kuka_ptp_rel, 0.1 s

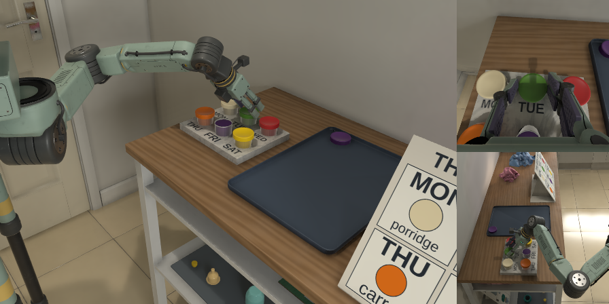R joints -70 91 77 117 -61 -86 112, 786 144 75, 59 24 -77, 38 -92 0, 55. Torso joints 618. Base. Camera 293 -852 629, 33 77 -54, 92 -40 0

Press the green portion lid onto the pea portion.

PTP_REL {A1 -0.10, A2 -0.01, A3 0.03, A4 0.26, A5 0.28, A6 0.04, A7 -0.18}
GRIP(70.3)
